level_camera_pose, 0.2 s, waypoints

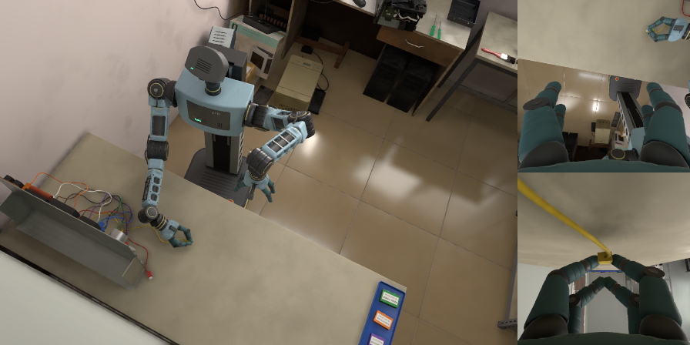R -177 1677 504, 74 58 -35, 43 0 90, 12, tips 18 -12 129, 19 16 131, -19 6 130, -19 -4 130. L 92 1269 582, 0 100 0, -96 0 27, 112, tips 19 66 131, 19 -66 131, -19 -66 131, -19 66 131. Base. Camera 1730, 8 89 46, 100 -8 0
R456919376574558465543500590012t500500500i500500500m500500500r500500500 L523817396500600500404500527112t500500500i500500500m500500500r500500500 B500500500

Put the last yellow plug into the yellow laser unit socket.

R455915377574558465543500590000t500518491i500469482m500472480r500530479
